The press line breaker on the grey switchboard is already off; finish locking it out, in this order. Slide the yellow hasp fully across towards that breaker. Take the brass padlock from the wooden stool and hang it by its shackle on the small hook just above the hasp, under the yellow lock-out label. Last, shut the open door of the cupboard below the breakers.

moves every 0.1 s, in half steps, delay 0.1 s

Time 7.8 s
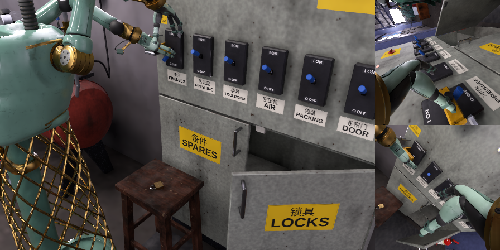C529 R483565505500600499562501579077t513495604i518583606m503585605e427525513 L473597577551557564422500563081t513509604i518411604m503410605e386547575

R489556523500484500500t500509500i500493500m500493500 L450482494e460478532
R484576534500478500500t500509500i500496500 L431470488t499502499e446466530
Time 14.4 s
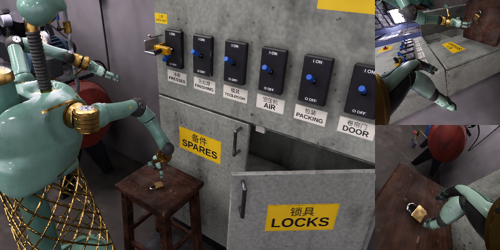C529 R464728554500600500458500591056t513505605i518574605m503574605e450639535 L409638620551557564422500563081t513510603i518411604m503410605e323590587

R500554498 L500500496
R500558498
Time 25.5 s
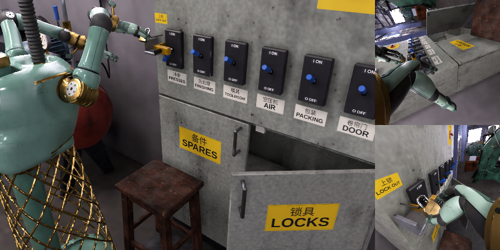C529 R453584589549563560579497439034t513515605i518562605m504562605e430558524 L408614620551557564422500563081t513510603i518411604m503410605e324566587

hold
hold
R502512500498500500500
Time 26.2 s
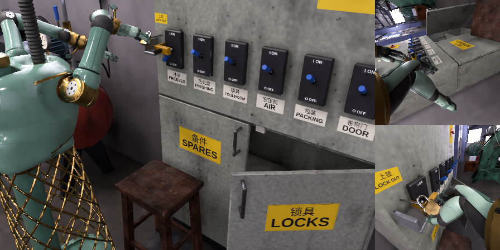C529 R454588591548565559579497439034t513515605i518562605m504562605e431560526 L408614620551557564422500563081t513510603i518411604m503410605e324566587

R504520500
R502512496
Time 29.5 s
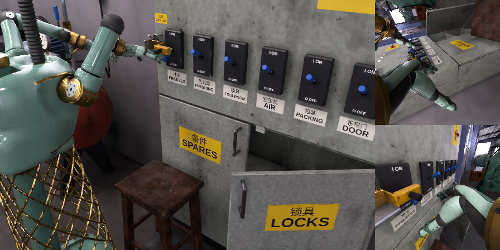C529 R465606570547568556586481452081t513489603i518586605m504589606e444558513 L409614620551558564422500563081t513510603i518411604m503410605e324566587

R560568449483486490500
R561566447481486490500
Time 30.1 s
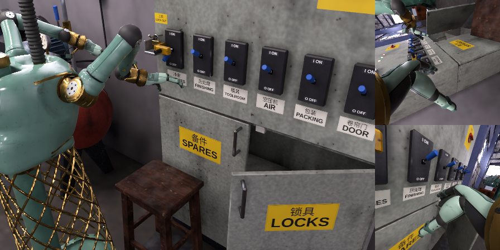C529 R485628553546573550589463473081t513490603i518586605m504589606e457565504 L408614620552557564422500563081t513510603i518411604m503410605e323566587

R561542426483488492500
R559534422483490492500
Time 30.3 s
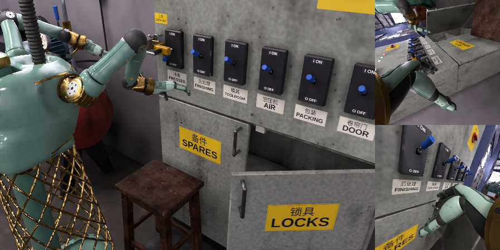C529 R491633545546575548589459480081t513490603i518586605m504589606e461567498 L408614620551557564422500563081t513510603i518411604m503410605e323566587

R558530418483492494500
R558522414482492496500
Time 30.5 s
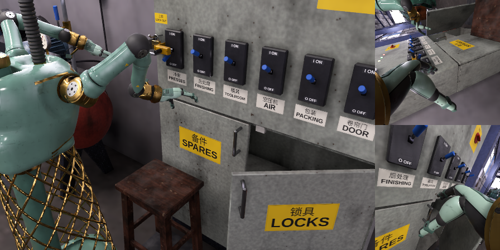C529 R498636536546577544589456486081t513490603i518586605m504589606e463568491 L408614619552557564422500563081t513510603i518411604m503410605e323566587

R557516410482494496500
R553508407484496496500
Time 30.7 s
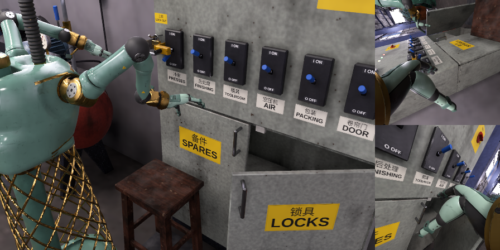C529 R504638526545579541588454492081t513490603i518586605m504589606e462568484 L408614619552557564422500563081t513510603i518411604m503410605e323566587

R549502407484496498500e479480471
R547498405484496500500e476474499
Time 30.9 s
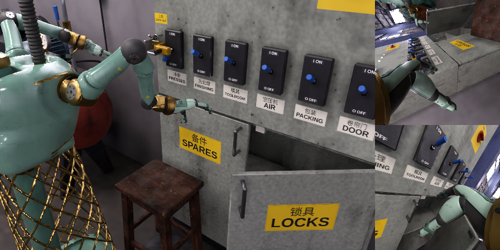C529 R508639519545581538588453495081t513490603i518586605m504589606e461568481 L408614619552557564422500563081t513510603i518411604m503410605e323566587

R547494405486498500500e482478514
R549492405486498498500e492488515
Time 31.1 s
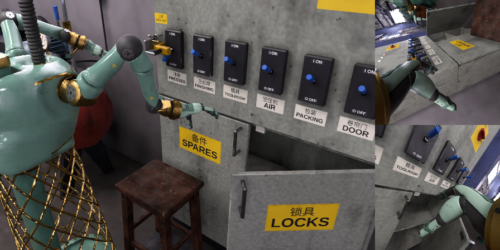C529 R513638508544583534588453500081t513490603i518586605m504589606e459565479 L408614619551557564422500563081t513510603i518411604m503410605e323567587

R549494405484498498500e502498516
R547494403484498500500e510508515
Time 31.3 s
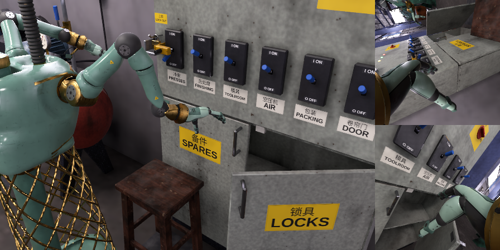C529 R519638495543585529588453505081t513490603i518586605m504589606e458564481 L408614620551557564422500563081t513510603i518411604m503410605e323567587

R547492405486498500500e516516516
R547492407486498498500e523526511
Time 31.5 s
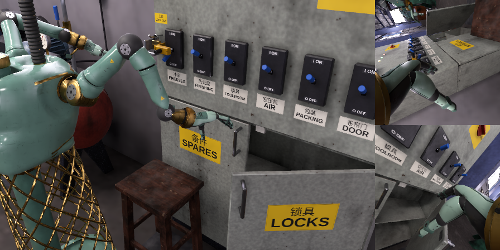C529 R523637487543587526589454507081t513490603i518586605m504589606e459565481 L408614620551557564422500563081t513510603i518411604m503410605e323566587

R549492407486498498500e523530493
R549492407486498498500
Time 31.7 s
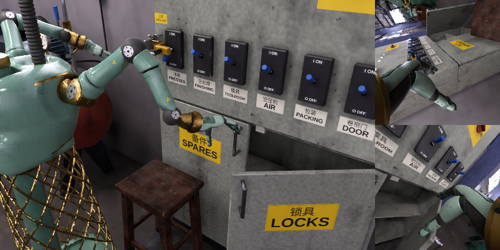C529 R528636477542588522589455511081t513490603i518586605m504589606e461567482 L408614619551557564422500563081t513510603i518411604m503410605e323567587

R547494409486498498500
R546494413486498498500
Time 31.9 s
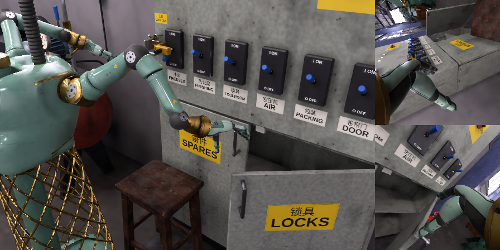C529 R534636464542590516589456515081t513490603i518586605m504589606e464573476 L408614619552557564422500563081t513510603i518411604m503410605e323567587

R541494422488498499500
R533496441492498499500
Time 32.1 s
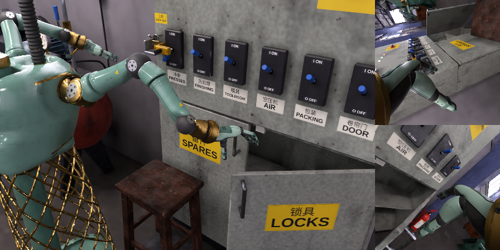C529 R537635457541590513589457518081t513490603i518586605m504589606e465576474 L408614619552557564422500563081t513510603i518411604m503410605e323567587

R522496462494498497500
R512498481496500498500
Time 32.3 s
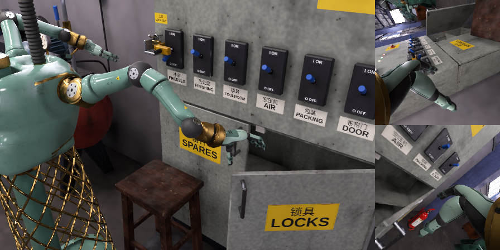C529 R540635451541591511588458520081t513490603i518586605m504589606e466581471 L408614619551557564422500563081t513510603i518411604m503410605e323567587

hold
hold
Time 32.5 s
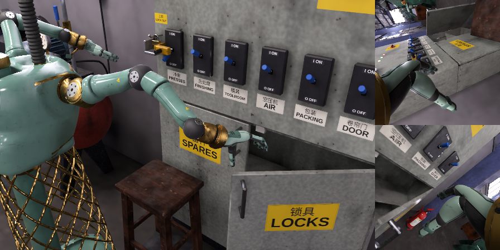C529 R541635449541591509588458521081t513490603i518586605m504589606e467583469 L408614619551557564422500563081t513510603i518411604m503410605e323567587

hold
hold
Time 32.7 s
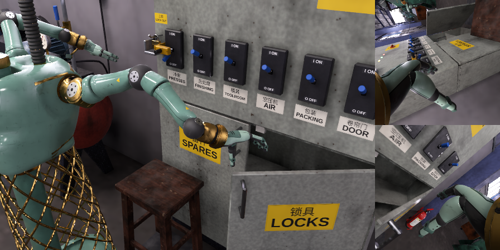C529 R541634450542591509588457520081t513490603i518586605m504589606e467583469 L408614620551557564422500563081t513510603i518411604m503410605e323567587

hold
R502502498
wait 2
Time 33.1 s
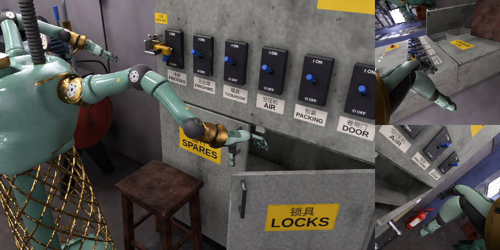C529 R541634450542590509588457520081t513490603i518586605m504589606e467583470 L408614620551557564422500563081t513510603i518411604m503410605e323567587

R500502498
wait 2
R500506498 L500502496
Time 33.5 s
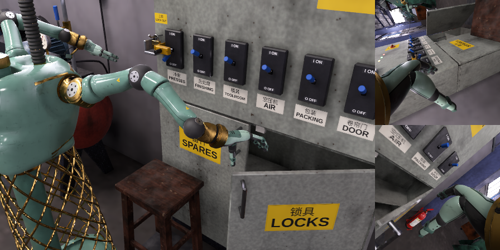C529 R541634450542590509588457520081t513490603i518586605m504589606e467583470 L408614620551557564422500563081t513510603i518411604m503410605e323567587

R500514498e500512498 L500512496e500512500
R500526496e498526498 L500524496e500526500
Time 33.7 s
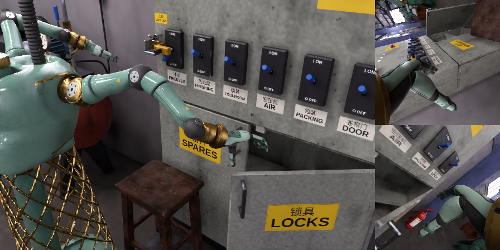C529 R541635450542590509588457520081t513490603i518586605m504589606e467583470 L408615619551557564422500563081t513510603i518411604m503410605e323567587

R500538496e500538498 L500536498e500538500
R500548498e500544498 L502546498e500546504
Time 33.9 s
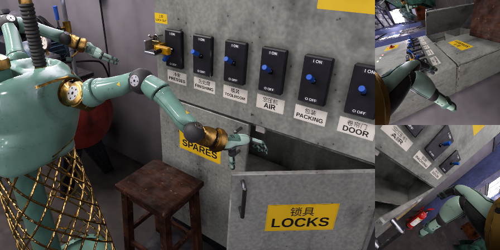C529 R541639450542590509588457520081t513490603i518586605m504589606e467586469 L408618619551557564422500563081t513510603i518411604m503410605e323570587

R500554498e502548498 L502552498e499550506
R500550498e502546498 L500546496e500544502
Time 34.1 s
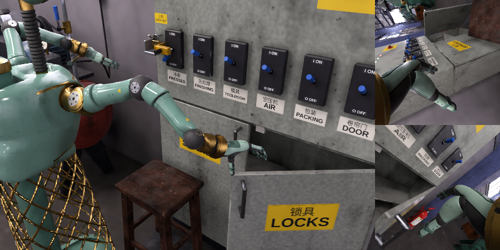C529 R541646450542590509588457520081t513490603i518586605m504589606e467593469 L409625620551557564422500563081t513510603i518411604m503410605e323578588

R500542498e500542500 L498542496e500540500
R500540496e500542500 L500540496e500540500
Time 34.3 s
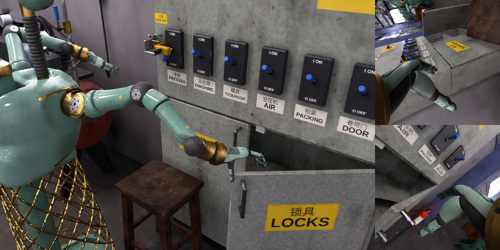C529 R541650450542590509588457520081t513490603i518586605m504589606e467598469 L408630619551557564422500563081t513510603i518411604m503410605e323582588

R500544496e500544498 L500542496e500542502
R500542498e500540500 L500540498e500540500
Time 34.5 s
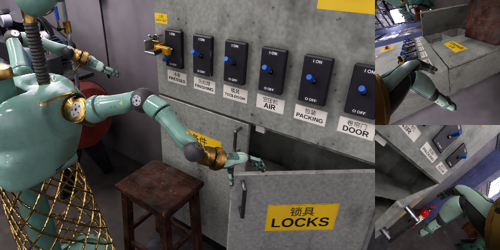C529 R541655450542590509588457520081t513490603i518586605m504589606e467603469 L409635619551557564422500563081t513510603i518411604m503410605e323587588

R500542498e500540500 L500540498e500540500
R500542498e500540500 L500538498e500538498
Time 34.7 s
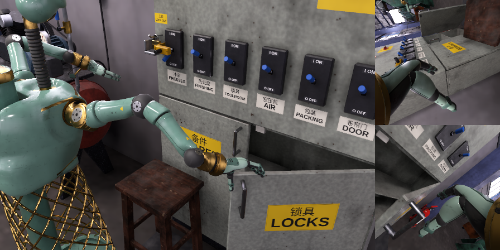C529 R541658450542590509588457520081t513490603i518586605m504589606e467605469 L408638619551557564422500563081t513510603i518411604m503410605e323589588

R500540498e500542500 L500538496e500538498
R500542496e500542500 L500542496e500542500
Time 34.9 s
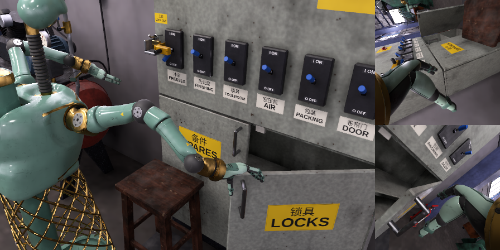C529 R541664450542590509588457520081t513490603i518586605m504589606e467611469 L408643619551557564422500563081t513510603i518411604m503410605e323596588

R500544496e500544500 L500542498e500542500
R500538498e500540502 L500534498e500536496
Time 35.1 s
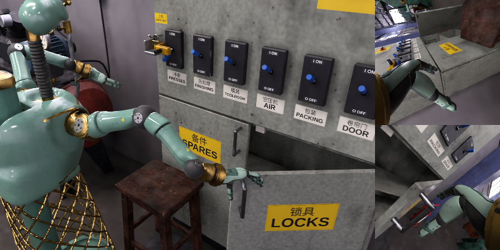C529 R541667450542590509588457520081t513490603i518586605m504589606e467614469 L408647619551557564422500563081t513510603i518411604m503410605e323598588

R500524498e500530502 L500522498e501526492
R500512498 L500510498
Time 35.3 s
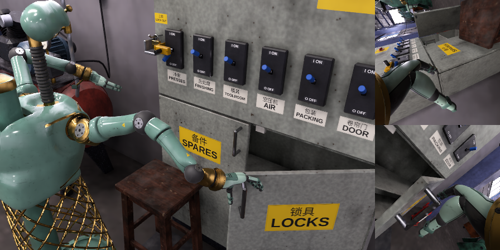C529 R541671450542590509588457520081t513490603i518586605m504589606e467618469 L408651619551557564422500563081t513510603i518411604m503410605e323602588

hold
hold
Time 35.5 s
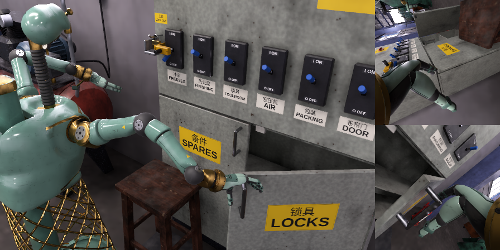C529 R541671450542590509588457520081t513490603i518586605m504589606e467620469 L408651620551557564422500563081t513510603i518411604m503410605e323604587

L500502496
hold
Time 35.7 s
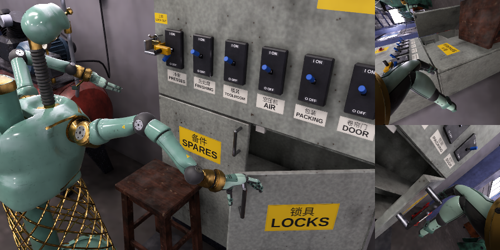C529 R541672450542590509588457520081t513490603i518586605m504589606e467620469 L408651619551557564422500563081t513510603i518411604m503410605e323604587

hold
R499502510
R499502528
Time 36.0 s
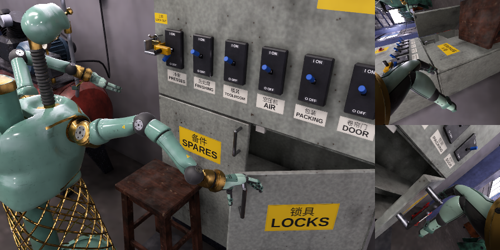C529 R541672450542590509588457520081t513490603i518586605m504589606e467620469 L409651619551557564422500563081t513510603i518411604m503410605e323604587

R500502550500498498500
R500504568502498496500
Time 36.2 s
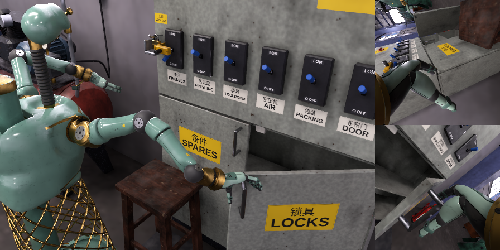C529 R541672454542590509588457520081t513490603i518586605m504589606e467617473 L409651619551557564422500563081t513510603i518411604m503410605e323604587

R503504579502498496500
R506504585503496494500i502505499
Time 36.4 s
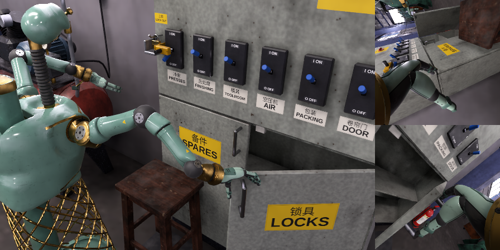C529 R541672460543590510587456520081t513490603i516585605m504589606e466615475 L409651619551557564422500563081t513510603i518411604m503410605e323604587

R508506587503496494500
R512506586503496494500
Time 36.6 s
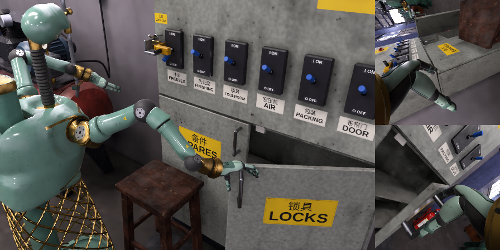C529 R542672470545589511586454521081t513490603i518586605m504589606e466613479 L408651619551557564422500563081t513510603i518411604m503410605e323604587

R517504582503496494500
R521504583503496494500
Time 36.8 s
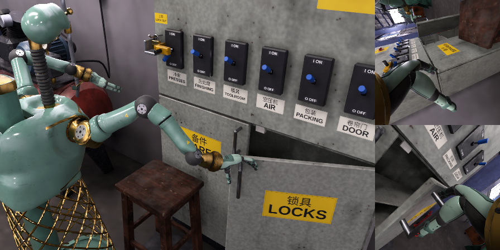C529 R544672480547587512585452522081t513490603i518589604m504589606e467612484 L408651620551557564422500563081t513510603i518411604m503410605e323604587

R525504581503496494500i500499500
R529504580503496494500
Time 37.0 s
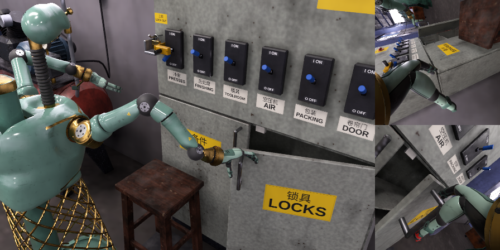C529 R546673489549586513583450522081t513490603i518590604m504589606e467613489 L409651619551557564422500563081t513510603i518411604m503410605e323604587

R533504578503496494500
R537504579503496494500
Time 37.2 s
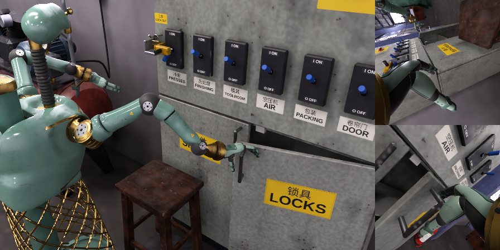C529 R550673501551585514582447523081t513490603i518588604m504589606e469616496 L409651619551557564422500563081t513510603i518411604m503410605e323604587

R540504573503498494500i500501500
R539502565503498494500
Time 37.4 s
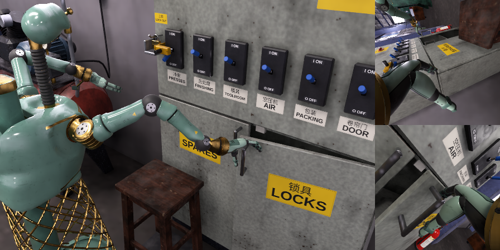C529 R555673510552584515580446524081t513490603i518589604m504589606e470621499 L409651619551557564422500563081t513510603i518411604m503410605e323604587

R534502552503498494500
R529502542500498496500
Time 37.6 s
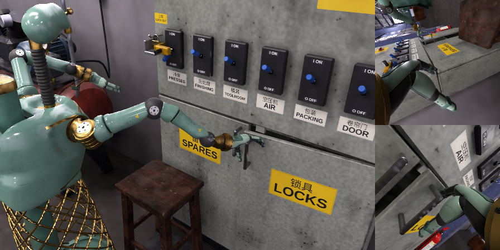C529 R558674516553583516580444524081t513490603i518590604m504589606e471623501 L409651620551557564422500563081t513510603i518411604m503410605e323604587

R525500531500498496500
R522500523
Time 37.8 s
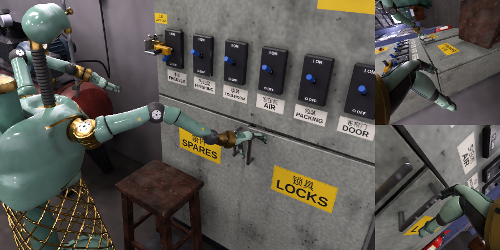C529 R562674522554582516579443524081t513490603i518590604m504589606e472630502 L409651619551557564422500563081t513510603i518411604m503410605e323604587

R513500512
hold
